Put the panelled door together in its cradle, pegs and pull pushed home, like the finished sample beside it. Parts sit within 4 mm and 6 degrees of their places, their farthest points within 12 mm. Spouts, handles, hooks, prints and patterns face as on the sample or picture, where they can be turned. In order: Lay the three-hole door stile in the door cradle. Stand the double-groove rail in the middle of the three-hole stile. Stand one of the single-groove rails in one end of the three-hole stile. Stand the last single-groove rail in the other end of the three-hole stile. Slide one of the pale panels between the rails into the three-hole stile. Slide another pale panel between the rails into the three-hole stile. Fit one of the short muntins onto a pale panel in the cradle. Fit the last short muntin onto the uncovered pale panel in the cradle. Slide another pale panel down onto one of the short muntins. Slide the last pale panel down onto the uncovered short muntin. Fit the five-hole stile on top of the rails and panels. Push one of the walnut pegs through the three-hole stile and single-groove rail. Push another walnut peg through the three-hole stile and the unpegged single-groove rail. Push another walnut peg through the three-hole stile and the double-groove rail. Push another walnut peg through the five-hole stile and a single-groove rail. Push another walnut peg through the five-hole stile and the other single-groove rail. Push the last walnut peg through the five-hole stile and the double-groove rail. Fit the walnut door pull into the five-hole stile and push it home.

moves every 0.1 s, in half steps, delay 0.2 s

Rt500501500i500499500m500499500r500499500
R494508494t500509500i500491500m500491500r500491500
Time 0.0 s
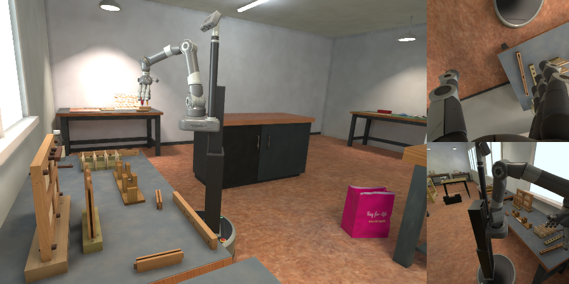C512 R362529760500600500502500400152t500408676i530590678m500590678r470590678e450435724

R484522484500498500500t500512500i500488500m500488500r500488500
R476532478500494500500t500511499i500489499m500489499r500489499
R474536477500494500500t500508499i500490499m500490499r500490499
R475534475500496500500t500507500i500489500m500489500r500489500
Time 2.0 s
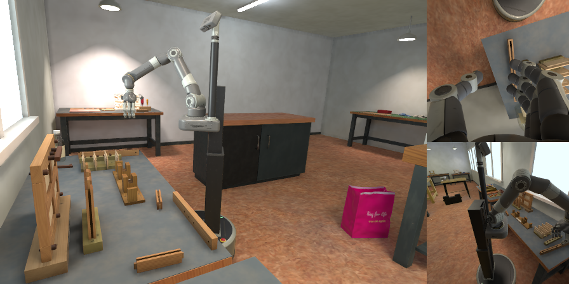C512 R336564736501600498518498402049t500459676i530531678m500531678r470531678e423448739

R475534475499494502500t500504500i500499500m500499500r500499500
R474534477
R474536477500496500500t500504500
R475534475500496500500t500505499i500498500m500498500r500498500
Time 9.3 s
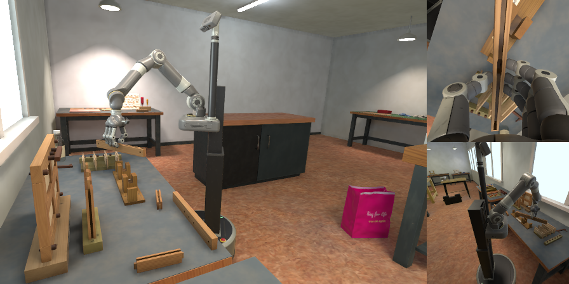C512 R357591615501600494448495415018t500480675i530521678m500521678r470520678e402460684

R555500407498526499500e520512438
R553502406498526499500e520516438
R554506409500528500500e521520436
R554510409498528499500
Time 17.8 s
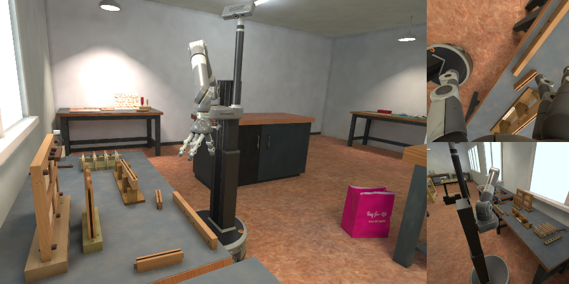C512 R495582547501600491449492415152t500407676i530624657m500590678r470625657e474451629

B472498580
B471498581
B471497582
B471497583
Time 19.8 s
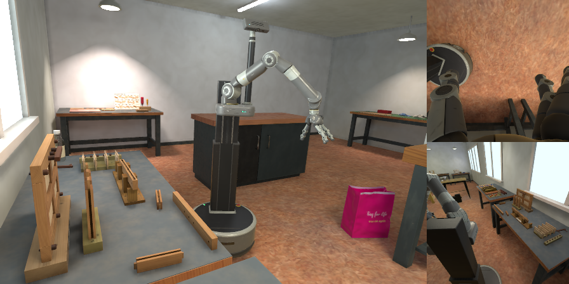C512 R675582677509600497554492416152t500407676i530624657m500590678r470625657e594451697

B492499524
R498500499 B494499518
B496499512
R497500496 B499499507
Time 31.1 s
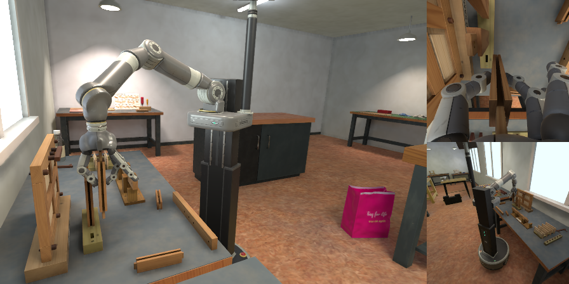C512 R409581454503600500588497548017t500478675i530603673m500518677r470606671e427467540

R487476600
R481480599499500497500i500497501
R474482598
R472484598e495470577
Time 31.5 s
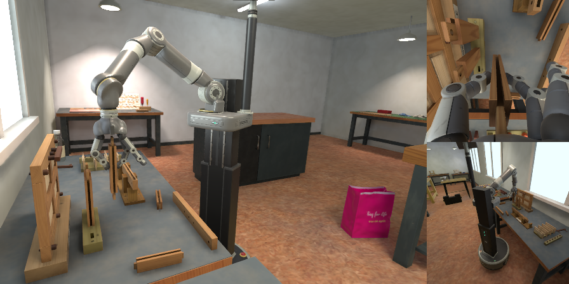C512 R410574473503600499588497548017t500478675i530602674m500518677r470606671e427451557

R472486598i500496501e497472576
R472486598501500498500e507472572
R474484598e513472568
R474486598499500497500e516474568
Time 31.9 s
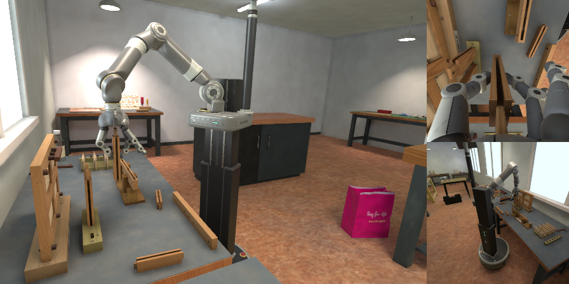C512 R403570498504600498588497548017t500478675i530598675m500518677r470606671e426443575

R473490599e517476566
R475492600e518480562
R478496599
R480500600
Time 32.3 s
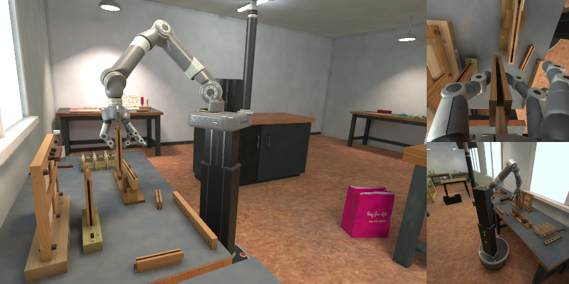C512 R398568517505600497588497548017t500478675i530595676m500518677r470606671e430437590

R481504599
R482510600e507504570
R485512594e504510573
R487514586e507510563
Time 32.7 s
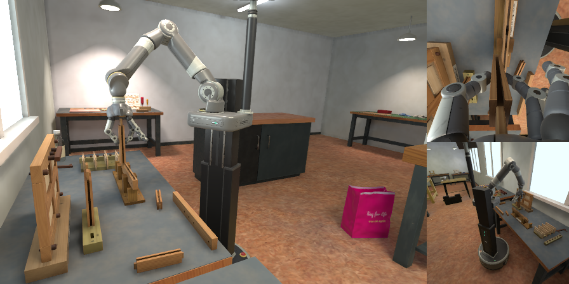C512 R393567540505600497588497548017t500478675i530595676m500518677r470606671e434434603

R492514566500500500500e504512552
R496512545e499514543
R497506523
hold
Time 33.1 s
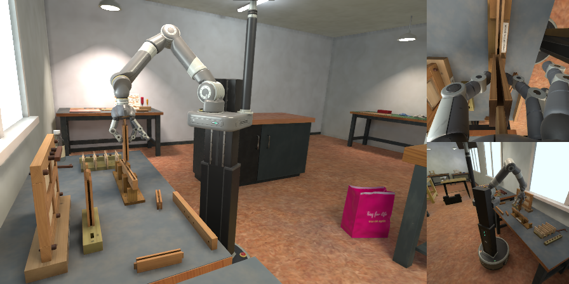C512 R390571561505600497588497548017t500478675i530595676m500518677r470606671e436436618

hold
hold
R502508501
R502518501499500497500
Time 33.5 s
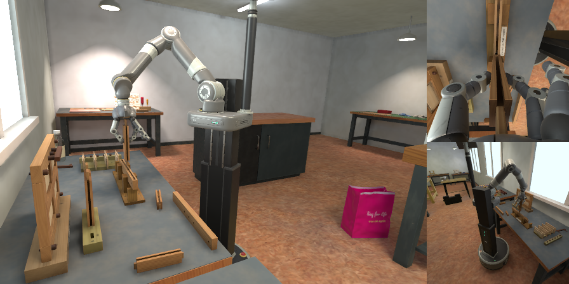C512 R390572564506600497588496548017t500478675i530595676m500518677r470606671e435437621

R500520500
R500514500
R501510498
R503510499
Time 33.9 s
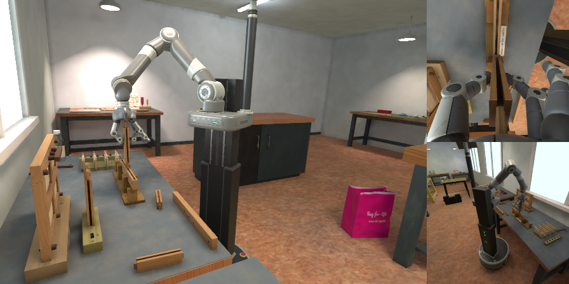C512 R390575564507600497588495548017t500478675i530595676m500518677r470606671e433439621

R502516501
R502522501
hold
R503514499
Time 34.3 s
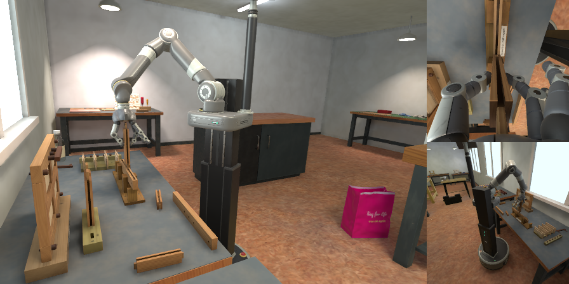C512 R390576564506600497588496548017t500478675i530595676m500518677r470606671e432440621

hold
hold
R501522498
R501532498
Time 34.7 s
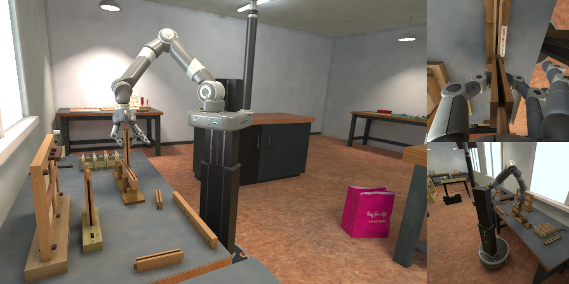C512 R390577564506600497588496548016t500479674i530595676m500518677r470606671e432440621

R501536498
R501534498
R503534499
R503532499
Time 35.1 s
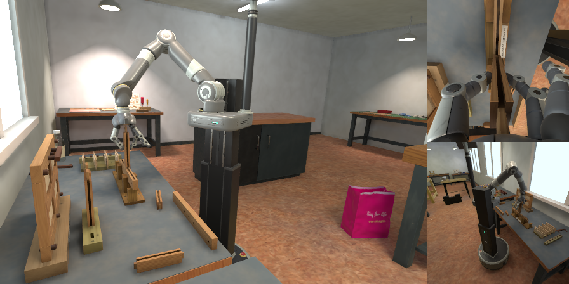C512 R390581564507600497588496548016t500479674i530595676m500518677r470606671e429442620

R503524499501500498500
R502516501
R502508501
R502500501
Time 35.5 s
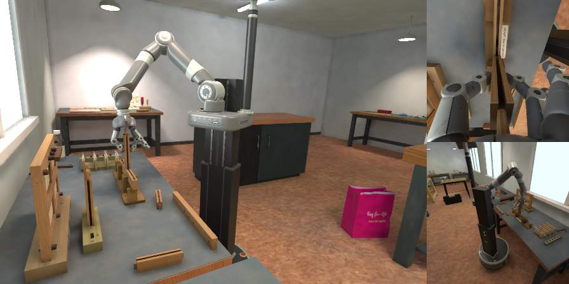C512 R390584564507600497588495548016t500479674i530595676m500518677r470606671e427444620

R502498501
hold
hold
hold
R500498500t500510497m500484494r500501499
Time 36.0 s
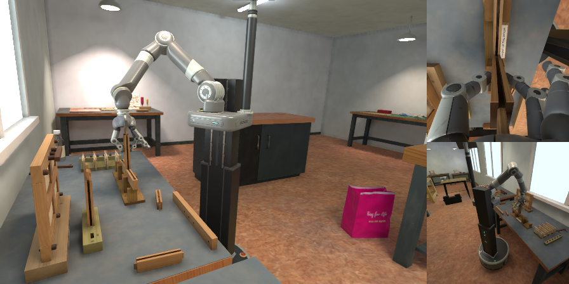C512 R390584564507600497588495548017t500478675i530595676m500518677r470606671e428444620

Rt500499500m500499500r500501500
Rt500499500m500501500
R500498500t500498500m500502500r500501499
Rt500498499m500502499
R502494501t500498500i500502499m500502500
R502476501m500502500r500502499
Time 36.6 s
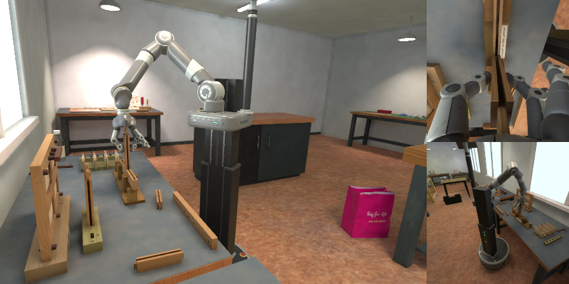C512 R390583564507600497588495548021t500476675i530595676m500521678r470606671e428444620

R500454500
R500432500i500504498m500502500r500503499e535476524
R500418500i500514493r500509493e533492552
R500416500i500516491r500512491e526512573
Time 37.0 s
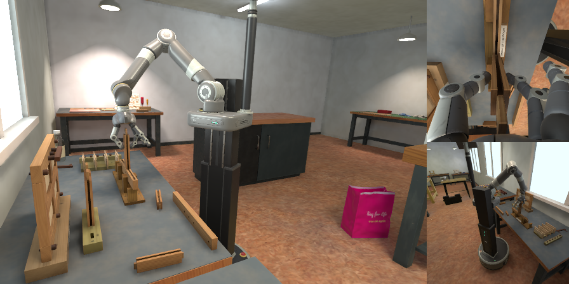C512 R390578564507600497588495548025t500474675i530597675m500523678r470608670e431440620

R500416500t500495501i500519488m500505500e516530579
R500422500t500487501i500514490m500513500r500508494e505542578
R499432497t500479500i500511492m500521500r500505495e495552568
R497454485t500478500i500507495m500522500r500505495e487536532
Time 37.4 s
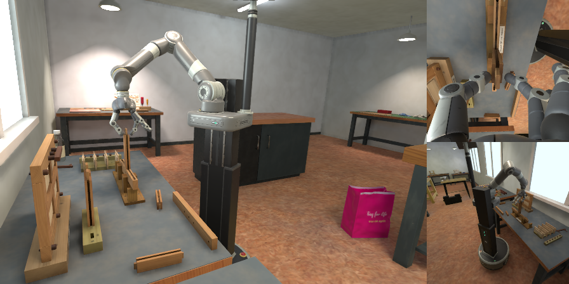C512 R390559564507600497588495548028t500474675i530612666m500525678r470617664e438442634

R497478469m500515500e481512492
R498500440i500501499r500504497e465506463
R496514418502500501500i500501499e451512444
R493520408i500502498e446516432
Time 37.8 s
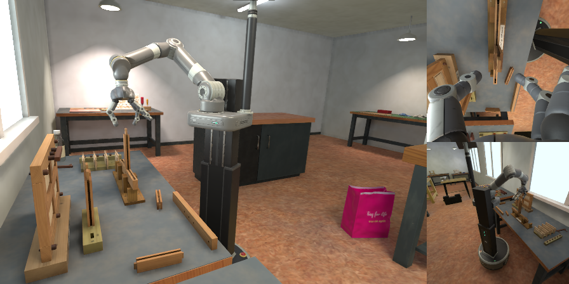C512 R390548561507600497588495548071t500453676i530624658m500547678r470623658e436448641

R494520401502500501500e445518425
R497520401t500499500e449520422
R497522401501500503500e454522421
R494522401501500503500e459526416
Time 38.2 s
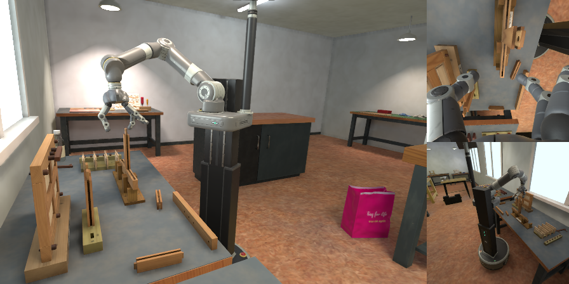C512 R389552541507600499588494548077t500449676i530623659m500549678r470625657e424452626

R494522401501500503500e464528415
R496524402e469530415
R497524401501500503500e473532412
R494524401e479532409
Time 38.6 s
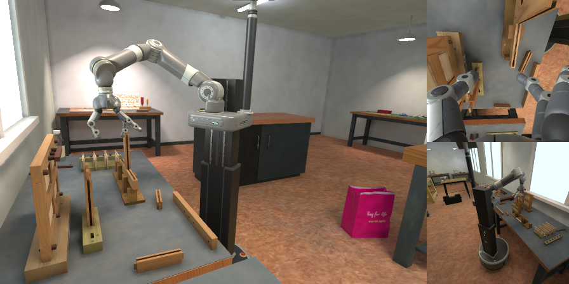C512 R387557519506600501588494548078t500449676i530623659m500549678r470625657e414457607

R496524402501498503500e485534410
R495524409e491536416
R495524417e496534423
R497524442499500502500e498528444
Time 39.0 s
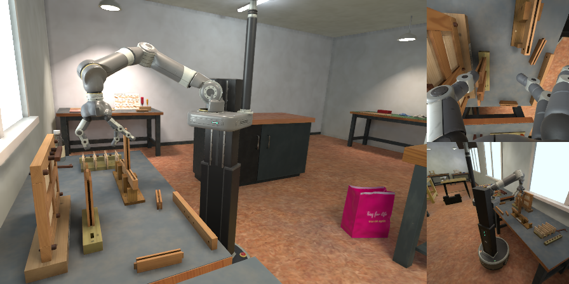C512 R387563497505600502588494548078t500449676i530623659m500549678r470625657e409465586

R498524467e497522469
R499514486
R499504497499500502500
hold
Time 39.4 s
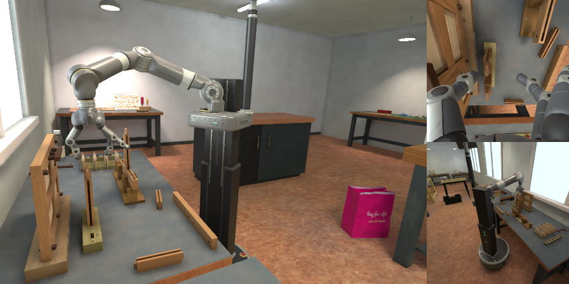C512 R386568483505600503587494548078t500449676i530623659m500549678r470625657e409472572

hold
R497520501t500503500i500502498m500497500
R494540499499500502500t500505500i500501499m500493500r500499501
R493548496t500503500i500502498m500497500r500500499
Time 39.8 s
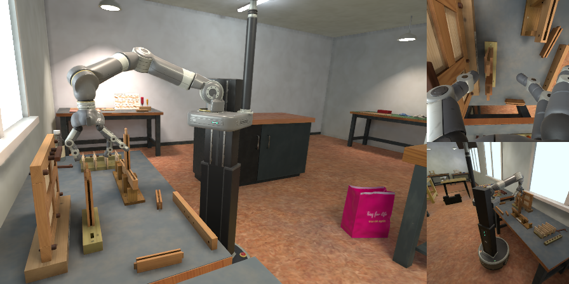C512 R386569482504600503588495548078t500449676i530623659m500549678r470625657e409472572

R494548494t500505500m500495500
R493548496t500505500m500495500r500501499e491534495
R492544498t500505500
R492544498t500505500m500495500
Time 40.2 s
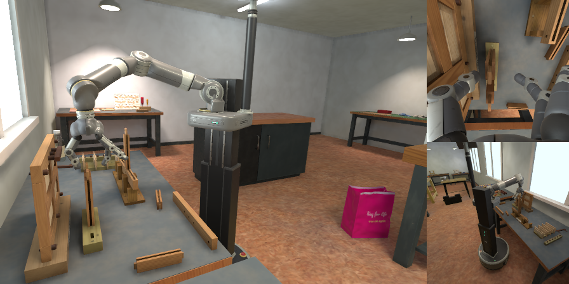C512 R384579482504600502587496548070t500452676i530622660m500545678r470622660e407477570

R495544497t500505500m500495500
R496544495t500505500m500495500
R495542497t500508500m500495500
R493542496t500505500m500495500
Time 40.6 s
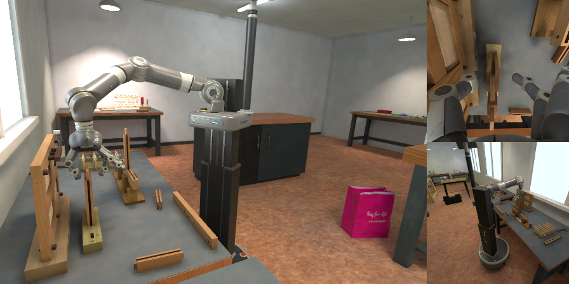C512 R383589481504600502588496548058t500458676i530622660m500539678r470623659e406484568

R493542496t500505500m500495500e495534497
R495540497t500505500m500495500
R496536498t500505500m500495500
R498520499t500505500m500495500
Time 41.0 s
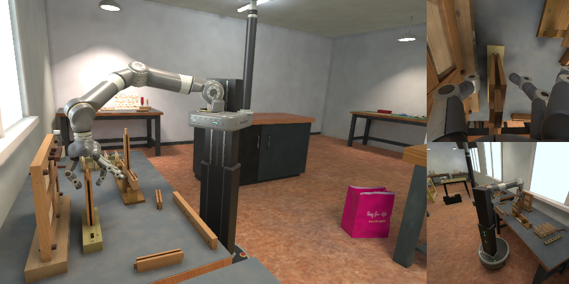C512 R381599480504600502588496548046t500464676i530622660m500533678r470623659e405491566

R500506500t500505500m500495500
Rt500505500m500495500
Rt500505500m500495500
Rt500505500m500495500
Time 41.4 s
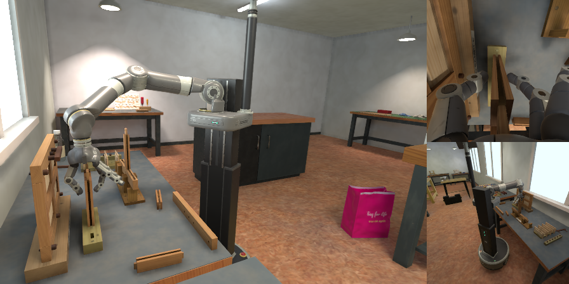C512 R381604480504600502588496548035t500469676i530622660m500527678r470623659e405494565

Rt500505500m500495500
Rt500505500m500495500
Rt500505500m500495500
Rt500501500m500498500
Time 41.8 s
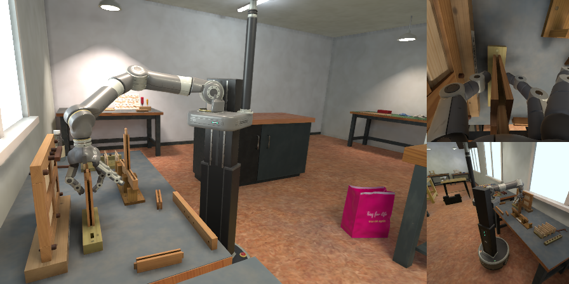C512 R381604480503600502588496548024t500475676i530622660m500522678r470623659e405494565

Rt500508497i500501499m500486494r500499500
Rt500515494i500497502m500475489r500496503
R500498500t500520491i500493505m500468484r500493506
R500486500i500492506m500470485r500494505
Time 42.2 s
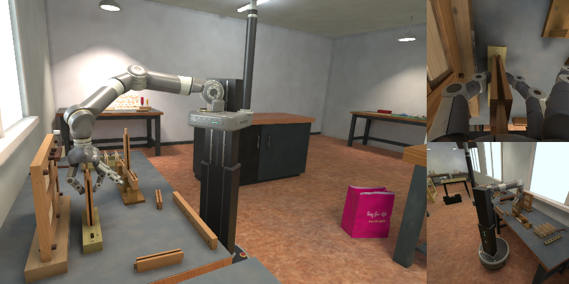C512 R381604480503600502588496548019t500477676i530621660m500519678r470621661e405494565

R500472500t500520491i500495504m500469485r500495504
R500458500t500520492i500498501r500495503
R502450501r500496503
R505454507
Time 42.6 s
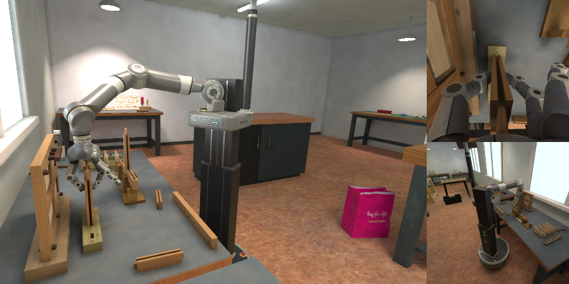C512 R381600480503600502588496548017t500478675i530609670m500518678r470612668e405492565

R516462518i500502498r500501499e499474527
R529466534498500499500
R538464552
R544458565498500499500r500497502
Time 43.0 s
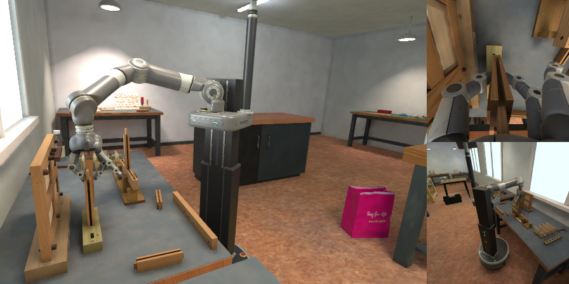C512 R383590482503600502588496548017t500478675i530603673m500518678r470607671e405485569

R547450569497500496500r500495503e505448578
R548448571e510452583
R548450571499500497500r500498501e516452579
R549454572r500499501e522450576
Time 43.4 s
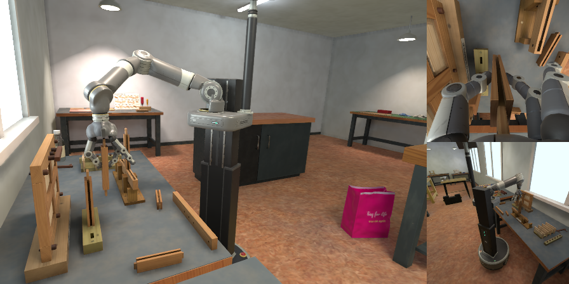C512 R393580497504600500588497548017t500478675i530602674m500518678r470604672e406474584

R551456573499500497500e527454576
R552466572e526462573
R549478565497500496500i500506496r500504498
R539492551
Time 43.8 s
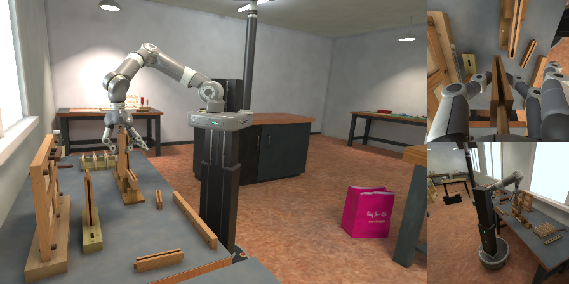C512 R404570513504600498588497548017t500478675i530602674m500518678r470604673e411463602

R528500533
R515502515
hold
R500500500
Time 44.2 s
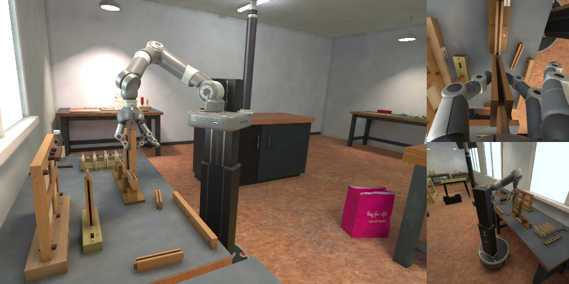C512 R412569523505600497588497548017t500478675i530603673m500518678r470606672e415458614

hold
R500500500
R499510502501500498500
R499518502
R498518499499500497500
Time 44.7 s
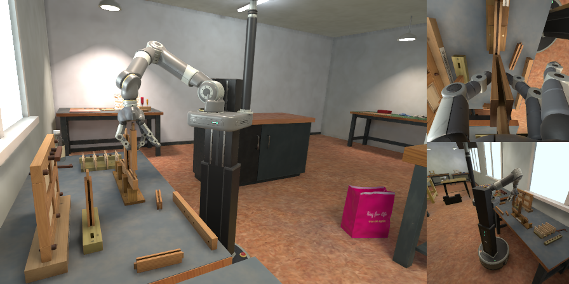C512 R412569523505600497587497548017t500478675i530603673m500518678r470606672e415458614

R498514499
R500512500
R502512501
R502514501
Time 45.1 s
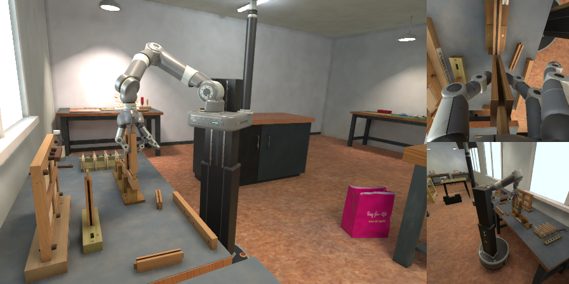C512 R412573523507600497587495548017t500478675i530603673m500518678r470606672e414460614

R500518500e492516498
R500516500
hold
hold
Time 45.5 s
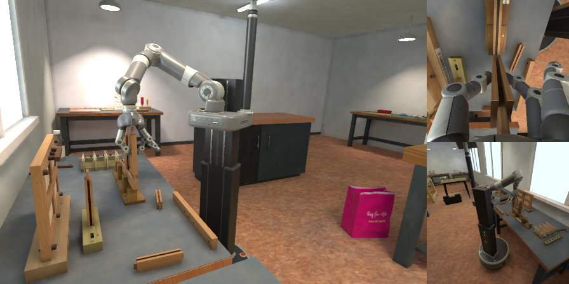C512 R412575523507600497587495548017t500479675i530603673m500518678r470606672e413462613

hold
R501516498
R501526498
R503530499
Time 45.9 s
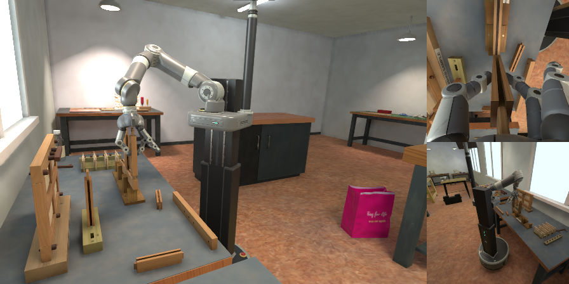C512 R412576523507600497587495548017t500479675i530603673m500518678r470606672e413462613

R502530501
R502530501
R501526498
R500520500
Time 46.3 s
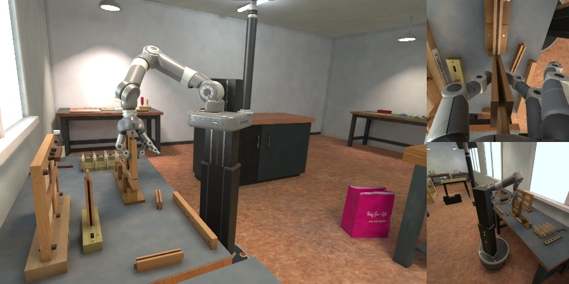C512 R412580523507600497587495548017t500479675i530603673m500518677r470606672e411464612

hold
R500508500
R499498502
R501498503
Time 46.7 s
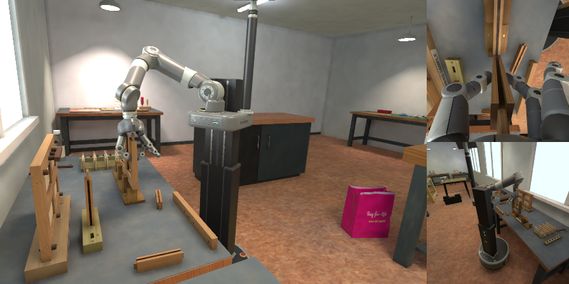C512 R412582523507600497587495548016t500479675i530603673m500518677r470606672e411465611

R502498501
hold
hold
Rt500515494i500504498m500476490
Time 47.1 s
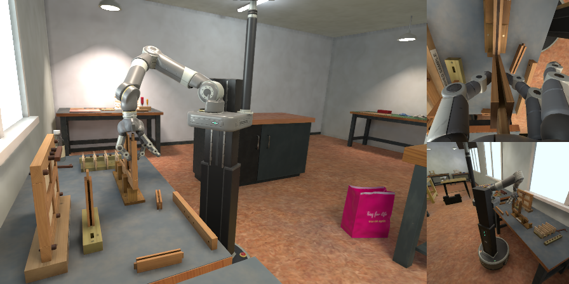C512 R412581523507600497587495548017t500478675i530603673m500518677r470606672e411465611

Rt500505498i500501499m500492497r500501500
R500496500t500499500i500499500m500501500
Rt500498500i500499501m500502500
Rt500497500i500496502m500503500r500500501
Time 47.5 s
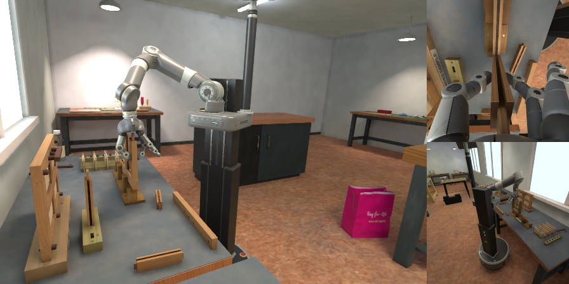C512 R412581523507600497587495548018t500477675i530604673m500519678r470606672e411465611

R499496502t500500499i500497502m500499500
R499480502t500495500i500504498m500505500r500504498e505494507
R500460500t500494500i500515490m500507500r500511492e510484510
R503442499i500517488m500507500r500511492e518470512
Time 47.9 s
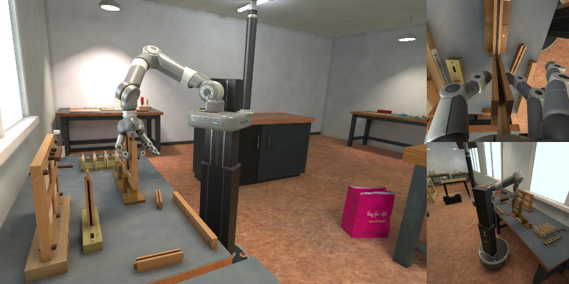C512 R412580523507600497587495548023t500475675i530601675m500521678r470604673e411464612

R503432499i500511492r500514489e525464513
R500426500i500510492m500502500r500510492e526464514
R500424500i500508493r500508493e526466514
R500428500r500504496e526468512
